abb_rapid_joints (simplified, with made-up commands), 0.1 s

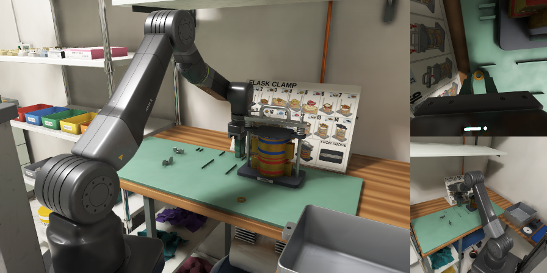R joints 19 55 61 0 64 90, 629 -266 22, 0 0 -100, -95 32 0, 25. Torso joints 482. Base. Camera -401 -358 448, 92 20 -33, 20 -98 -2
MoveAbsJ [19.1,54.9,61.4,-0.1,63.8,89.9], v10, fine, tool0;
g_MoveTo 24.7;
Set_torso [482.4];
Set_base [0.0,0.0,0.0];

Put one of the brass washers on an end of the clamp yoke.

MoveAbsJ [19.1,54.6,61.3,-0.1,64.3,89.9], v20, fine, tool0;
g_MoveTo 0.0;
